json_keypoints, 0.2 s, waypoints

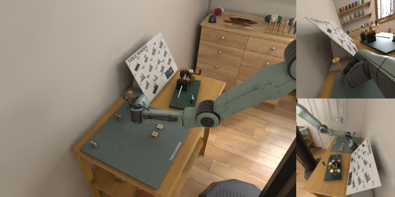R 787 -170 40, 72 -37 -59, -44 -90 2, 0, tips 19 43 148, 22 66 151, 8 52 83, -13 49 74. Base. Camera 331 761 976, 26 -70 -66, -94 -34 -2
{"arm": {"points": [700.2, -125.5, 110.8, 791.1, -160.9, 40.0, 782.2, -178.8, 40.4], "thumb": [19.3, 43.2, 147.9], "index": [21.8, 66.3, 150.8], "middle": [8.3, 52.2, 83.1], "ring": [-13.4, 48.7, 74.2]}, "base": [0.0, 0.0, 0.000]}

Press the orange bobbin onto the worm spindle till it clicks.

{"arm": {"points": [700.3, -124.8, 111.0, 791.2, -160.0, 40.3, 782.3, -178.0, 40.7], "thumb": [20.7, 53.1, 144.7], "index": [23.8, 52.9, 146.4], "middle": [8.3, 52.2, 79.1], "ring": [-13.4, 49.7, 71.2]}}
